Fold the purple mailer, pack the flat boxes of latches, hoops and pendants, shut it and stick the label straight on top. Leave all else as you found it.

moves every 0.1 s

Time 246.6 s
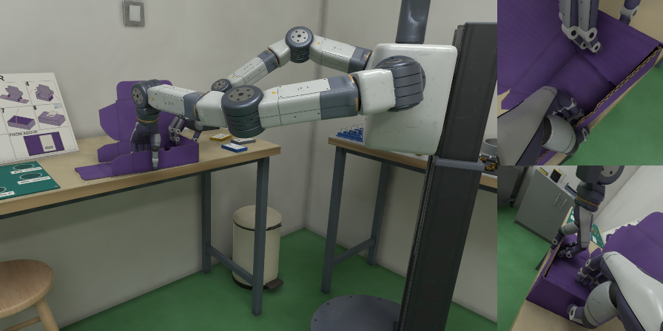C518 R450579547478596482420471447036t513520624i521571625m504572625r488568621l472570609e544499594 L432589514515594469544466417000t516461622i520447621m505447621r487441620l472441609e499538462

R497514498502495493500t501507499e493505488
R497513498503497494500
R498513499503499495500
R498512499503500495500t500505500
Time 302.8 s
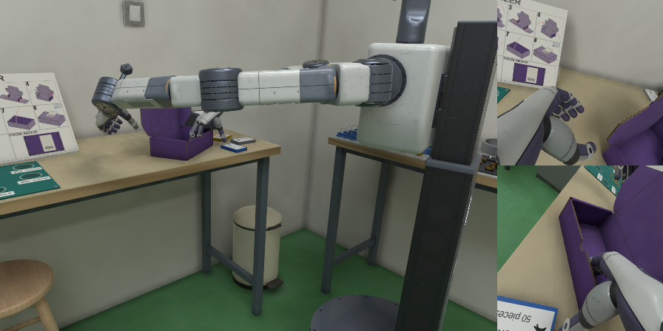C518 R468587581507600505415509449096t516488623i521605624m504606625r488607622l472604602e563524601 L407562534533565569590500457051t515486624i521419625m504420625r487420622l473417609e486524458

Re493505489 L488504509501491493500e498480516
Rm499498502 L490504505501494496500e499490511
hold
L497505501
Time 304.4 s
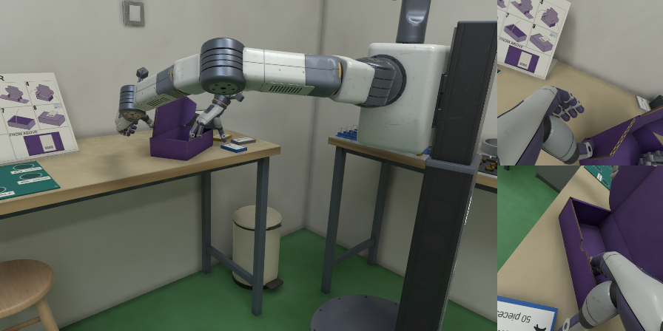C518 R468587581507600505415509449096t516488623i521605624m504606625r488607622l472604602e563524601 L419564542530555578594496466048t514483624i521419625m504420625r487420622l473417609e488513448

L515501517506496501500
L511499522505498499500t501502500i500501500r500503500l500503500
L507497524504500498500t502495500i500503500m500501500e498501508
L503495524503500499500t503486499i500507500m500503500r500505500l500505500e497494514
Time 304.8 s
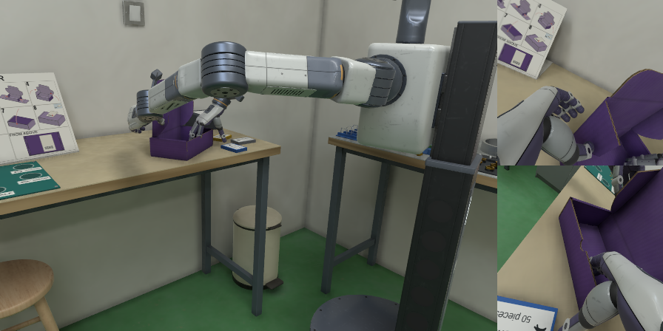C518 R468587581507600505415509449096t516488623i521605624m504606625r488607622l472604602e563524601 L425562549527549583595499470048t513483624i521421625m504420625r487422622l473420609e488514446

L501494525t503477496i499512499m500506499e497493516
Rm499499502 L499495523t503478495i499512498m500507499r500504500l500504500
L497498518t503489498i500506499m500504500r500503500
L496501513t502494499i500506499m500506500r500507500l499507500
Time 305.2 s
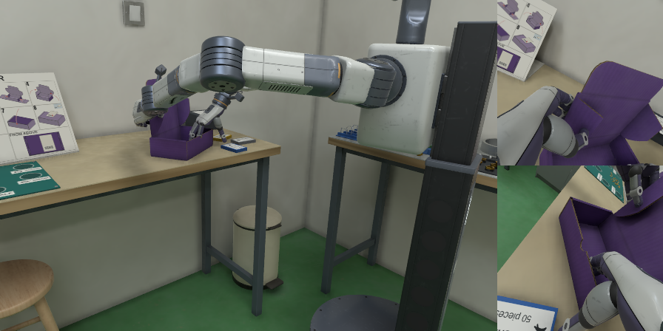C518 R468587581507600505415509449096t516488623i521605624m504606625r488607622l472604602e563524601 L426559558527547584595500470017t515462620i520432624m504427624r488427622l473424609e487512453

L496503507t501496500i500507499m500506500r500507500l499507500
Lt502493498m500506499l500506500
Lt502492498i500505500m500505500r500504500l500504500
Lt501497499i500502500m500502500r500504500l500504500
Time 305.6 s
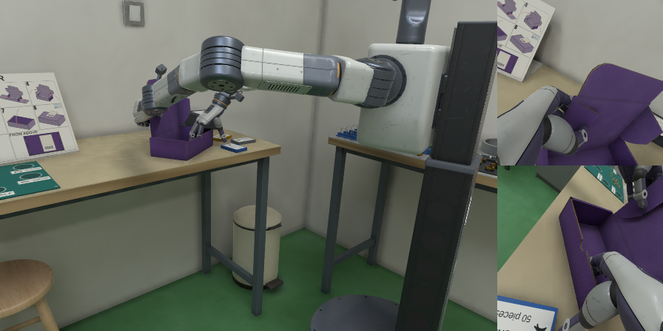C518 R468587581507600505415509449096t516488623i521605624m504607625r488607622l472604602e563524601 L426559560527547584595500470007t516458620i520438624m504434624r488434622l472432609e487512454

Li500503500m500502500r500504500
Lt501497500i500504499m500502500r500503500l500503500
hold
Lt501495499m500502500r500502500l500502500
Rm500498502 Li500504499m500502500r500502500l500502500
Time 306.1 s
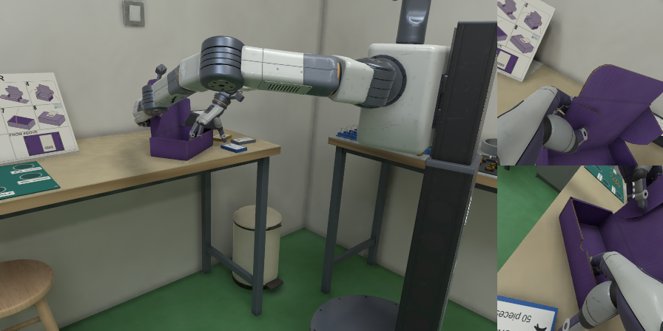C518 R468587581507600505415509449096t516488623i521605624m504607625r488607622l472604602e563524601 L426559559527547584595500470005t515459621i521439624m504438624r488439622l472437609e487512454

Lt501495498l500502500
hold
Lt501491497i500506499m500502500
Lt501489496i500507498m500503499
Lt501491496i500506498m500502499
Rm499498503 L497504501t501494498i500505499r500502500l500501500
L498505495t500498500i500501500m500501500r500501500
L498507487t500502500i500499500m500498500r500498500l500498500
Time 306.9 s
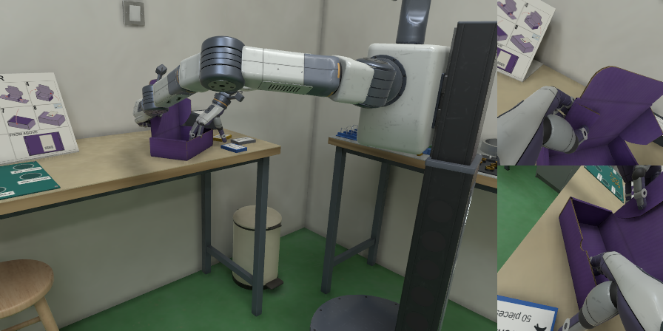C518 R468587581507600505415509449096t516488623i521605624m504607625r488607622l472604602e563524601 L426559558527547584595500470006t516459622i521439625m504438624r487439622l473439609e487512453

L495509482t500503500i500496500m500496500r500496500l500495500
L493510481t500500499i499500500m500499500r500500499l500499500
L493511483499500500500t500500499i500499500m500499500r500500499l500499500
L491509483498500500500t499512501i500490500m500491500r500488499l500489500
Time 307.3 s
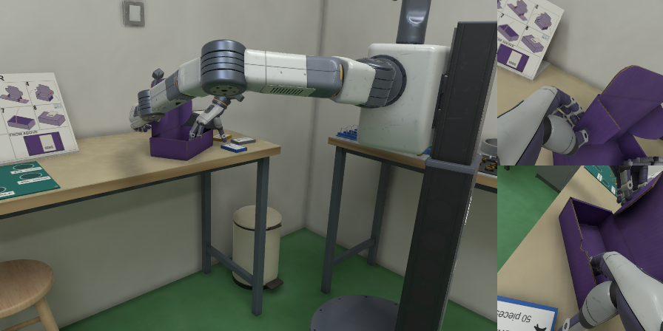C518 R468587581507600505415509449096t516488623i521605624m504606625r488607622l472604602e563524601 L425562550527548583595500470013t516462622i521435625m504434625r487436622l473436609e488513447

L485504476496500500500t499525502i500480500m500488500r501487500l499484500
L479498468496500501500i500485500m500486500r500489500l500487500
L479498464t500512501i500495500m500492500r500493500l500492500
L483501466
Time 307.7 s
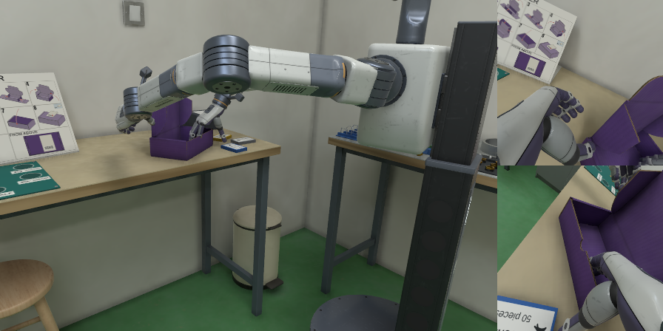C518 R468587581507600505415509449096t516488623i521605624m504606625r488607622l472604602e563524601 L418561535526552582595500470051t515486624i521419625m504420625r488421622l472419609e490511443

L489503480t500501501m500500501r500497500l500498500
hold
Rm500498502 L497504502
hold
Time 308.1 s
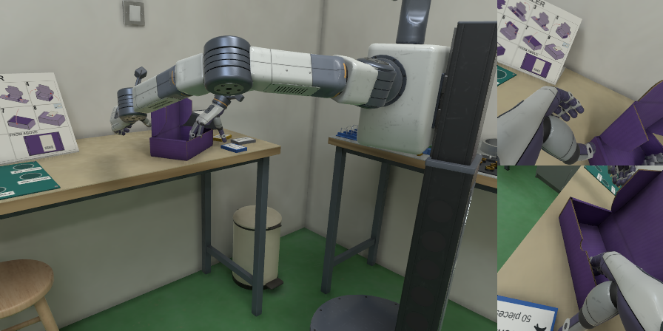C518 R468587581507600505415509449096t516488623i521605624m504607625r488607622l472604602e563524601 L417561532526552582595500470051t515486625i521420625m504420626r488420622l472418609e490512440

hold
Rm499498502
L497504502
hold
L497504502
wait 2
R503517501 L497503500499501500500t500501500i500499501m500499500r500499500l500499500
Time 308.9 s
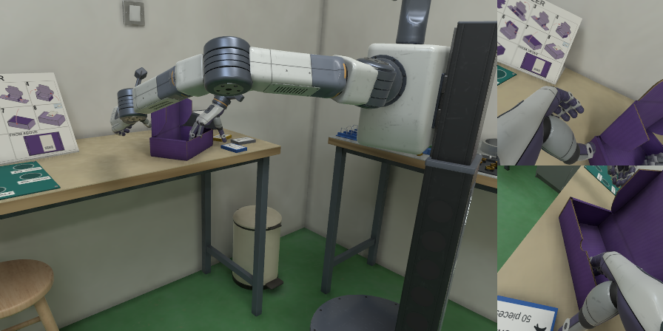C518 R468587581507600505415509449096t516488623i521605624m504607625r488607622l472604602e563524601 L417561532526552582595500470051t515486625i521420625m504420626r488419622l472418609e490512441

R503511501m499498502 L499504496499505505500t500503500i500497501m500497500r500497500l500497500
R503505501e496506492 L501504492498509510500t500505500i500495500m500495500r500495500l500495500
R502499501e496505493 L502504490498511513500l500497500
R502493501e496501494 L504502489498512514500t500505500i500496500m500495500r500495500l500496500
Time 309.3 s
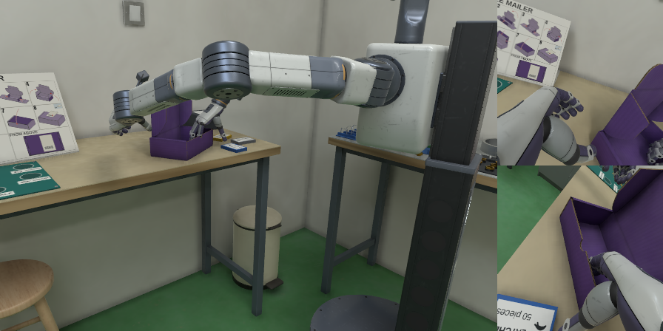C518 R468586581510599506415512448096t516488623i521605624m503608626r488607622l472604602e563525601 L418562529528557577591511459060t514490625i521415626m504416626r488415622l472413609e491514438

R502488501m500496501 L506501489498512513500i500497500r500497500
R501485499m501500499 L506500489498512513500t501505500i500496500m500496500r500496500l500496499
R500484499 L506501489498512514500
R500484500 L506502489498512514500t500505500i500496500m500496500r500496500l500497499
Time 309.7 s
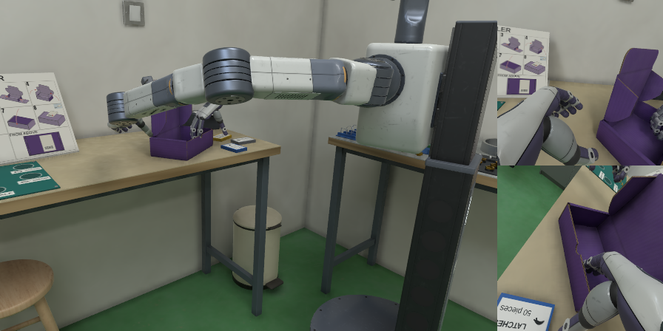C518 R469580581513599508416515449096t516488623i521605624m504605626r488607622l472604602e562523600 L421563524528566570578527443069t515495625i521411626m504411626r487410622l472408608e492517436

R500485500m500501499 L506502489498512513500l500498499
R501486500t500501500i500499500 L506501489497511513500t500504500i500496500m500495500r500495500l500496498
R503485500500499501500t499500500i499500500 L506501489497511513500r500497500
R505485500499498501500t499502501i500499501r500498500l500498501 L506501489498512513500t500504500i500495500m500496500r500496500l499494498
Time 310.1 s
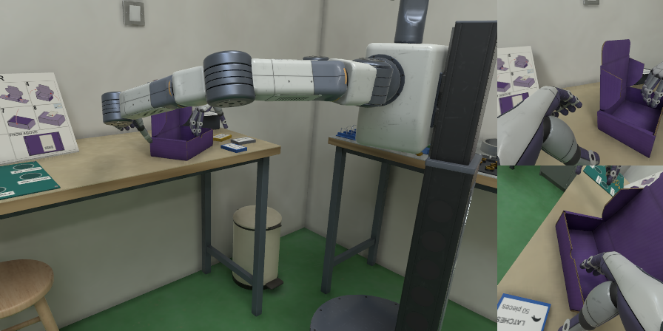C518 R469573581512599508416515448096t515489623i521605625m504606625r488607622l472604602e563519602 L423564519525574562560538430079t515500625i521407626m504406626r487405622l473408608e493518434

R510487499499497501500m500498500 L506502489498512513500m500497500
R514490499499496502500t500504501i500497501m500495500r500496500l500497501 L506501489498512513500t500504500i500496500m500496500r500496500l499494497
R517492498498495503500t500507502i500496501m500499500 L507501489498512513500r500497500
R520495498497494503500t500504500i500495500m500496500r500496500 L507502489498512513500t500504500i500496500m500496500r500495500l500495498
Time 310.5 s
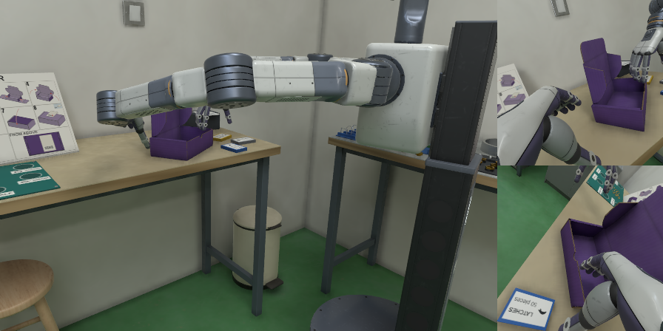C518 R475569580509599507419511443094t515493624i521601626m504603625r488602622l472601604e568517610 L426564514520581555538545419089t515505625i521401626m504402626r487401622l473404606e493518433

R521498498497494503500t500506501i500497501m500498500r500497500l500498501e517500522 L506502489498511513500
R521499498497494502500t500512501i500495501m500496500r500495500l500496502e518499520 L506502489498511513500t500504499i500497499m500495500r500496500l499494497
R521499497497494502500t500499500i499500500m500499500l500497502 L507501489498512513500e501496498
R521499497498494503500t500505501i500496500m500498500r500496500l500497502 L507501489497512513500t500504499i500496499m500495500r500496500l500497498
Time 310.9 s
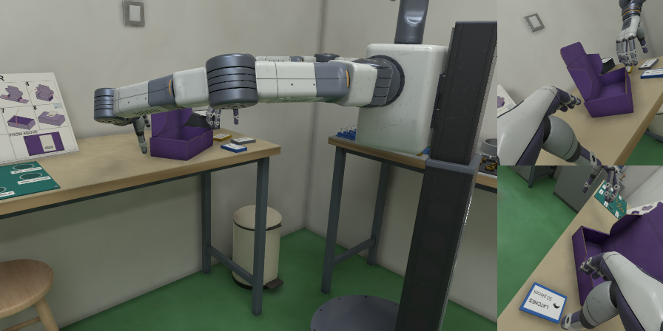C518 R484568579504600503424505435081t515502626i521596627m504600625r488597622l472598605e576518619 L429565509512586549513548413096t515509624i521400626m504396626r487396622l472397603e494518431

R521500498497494503500t500498499i500500499m500495500r500497500l500497502 L507501489497512513500
R519499498497494503500i500499499m500495500 L506502489498511512500
R511500499i500499499m500496500 L503501493499507508500
R504501499t500505500i500497500m500498500 L501500498
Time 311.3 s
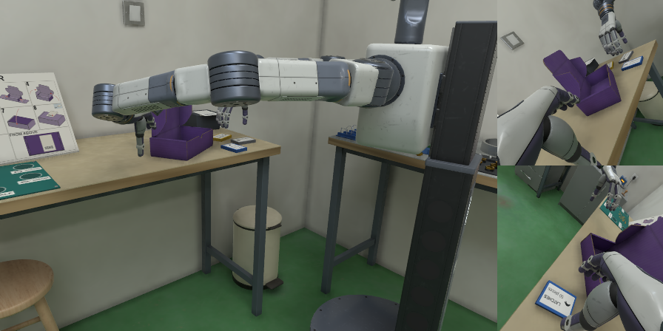C518 R491567579500600500429500430080t515500625i521594625m504595625r488594622l472595607e583519625 L431566504504589545492545411096t515512623i521396625m504393626r487393622l473399604e495517429

Rt501517500i500491501m500495500
Rt500503500i500497500m500498500
Rt500493499i500502499m500501500
Ri500505499m500502500
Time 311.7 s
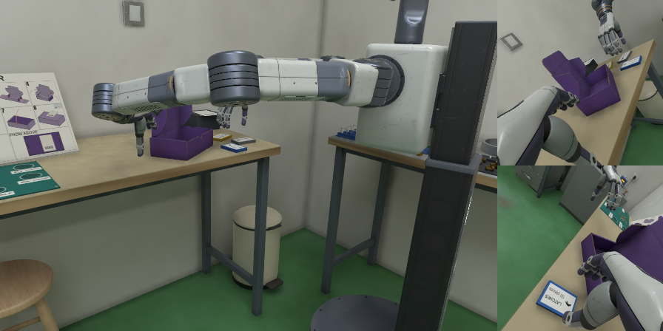C518 R491567579500600500429500430070t515506625i521590625m504592625r488594622l472595607e583519625 L431566504504589545492545411096t515512623i521396625m504393626r487393622l473399604e495517429

Ri500503500 L501500500
R500500500 L502499499
L503498499
hold
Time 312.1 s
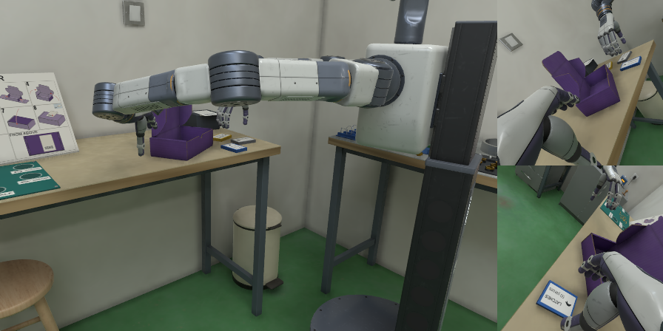C518 R491567579500600500429500430078t515500624i521593625m504593625r488594622l472595607e583519625 L432565504504589545492545411096t515512623i521396625m504393626r487393622l473399604e495517428

hold
hold
hold
R500500501
R501500502 B500500501
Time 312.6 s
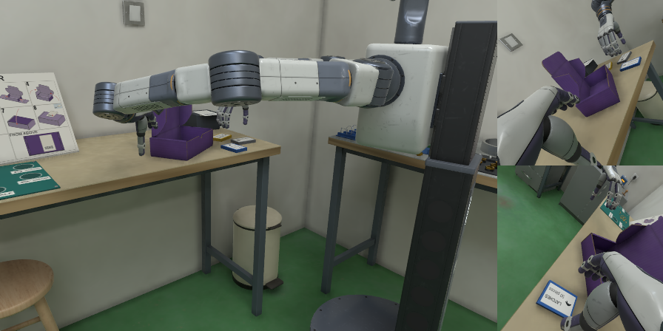C518 R491567579500600500429500430078t515500624i521593625m504593625r488594622l472595607e583519625 L432565504504589545492545411096t515512623i521396625m504393626r487393622l473399604e496517428

R502500503 B500500503
R502500503500501500500 B500500504
R502500503 B500500504
R503500504500501500500 B500500505
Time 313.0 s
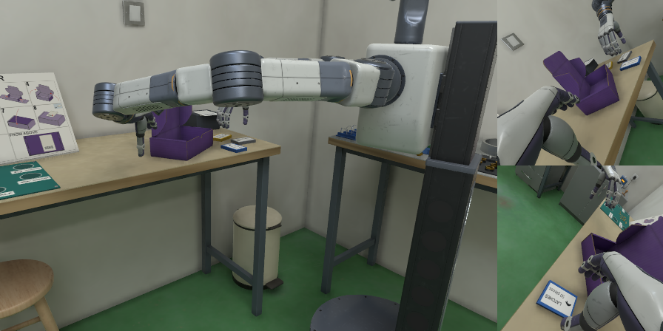C518 R491567579500600500429500430078t515500624i521593625m504593625r488594622l472595607e583520626 L432565502504589545493545411096t515512623i521396625m504393626r487393622l473399604e496517427

R503500506500501500500 B500500506
R504500506500501500500 L500499500 B500500507
R504500507500502500500 B500500508
R505500507 B500500509
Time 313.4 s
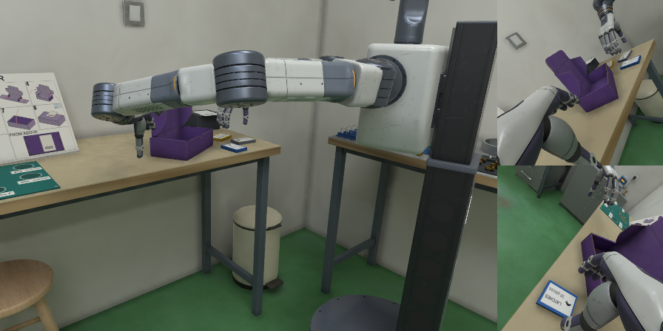C518 R491567579500600500429500430078t515500624i521593625m504593625r488594622l472595607e583520627 L432565498503589545495545411096t515512623i521396625m504393626r487393622l473399604e498517424

R505500509500502500500 B500500509
R506500509500502500500 B500500510
R506500510500502500500 B500500511
R507500511500503500500e508497506 B500500512
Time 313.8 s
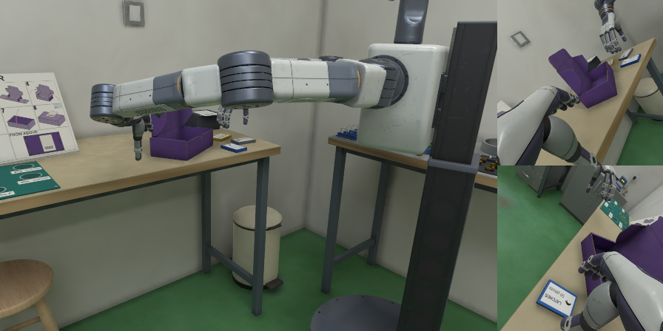C518 R491567579500600500429500430078t515500624i521593625m504593625r488594622l472595607e582520628 L432565492501589545498545411096t515512623i521396625m504393626r487393622l473399604e500517421

R507500511500503500500e510497507 B500500513
R508500511500503500500e510497507 B500500514
R508501512500503500500 B500500515
R508500514500503500500 B500500515
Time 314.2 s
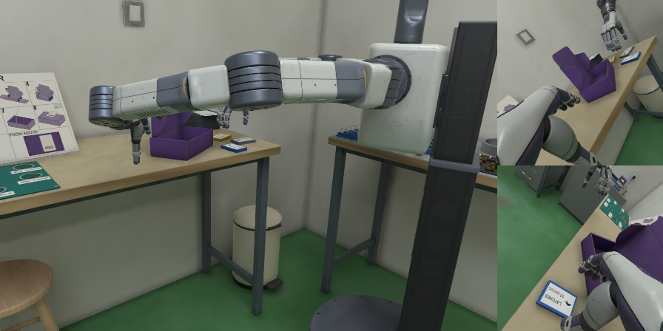C518 R491568579500600500429500430078t515500624i521593625m504593625r488594622l472595607e581519630 L433565484499589545502545411096t515512623i521396625m504393626r487393622l473399604e504516416

R509500514500503500500 B500500516
R510500515500503500500 B500500516
R510500515500503500500 B500500517
R510500515500504500500 B500500518
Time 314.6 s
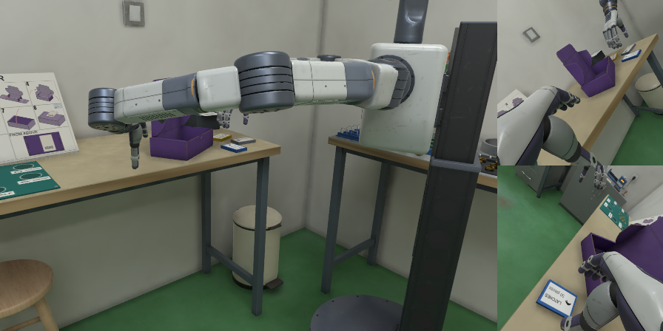C518 R491567579500600500429500430078t515500624i521593625m504593625r488594622l472595607e581519632 L434565476497589545506545411096t515512623i521396625m504393626r487393622l473399604e509516410

R510500516500504499500 B500500519
R511500517500504499500e516495509 B500500519
R511500517500504500500 B500500520
R511500518500504500500 B500500521
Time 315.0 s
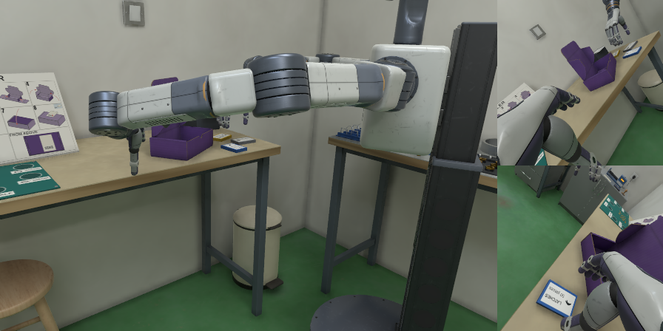C518 R491567579500600500428500430078t515500624i521593625m504593625r488594622l472595607e580518634 L436565465495589545511545411096t515512623i521396625m504393626r487393622l473399604e514517404

R512500518500504500500 L500500500 B500500521
R512500519500504500500 B500500521
R512500519500504500500 B500500522
R513500519500505500500 B500500523
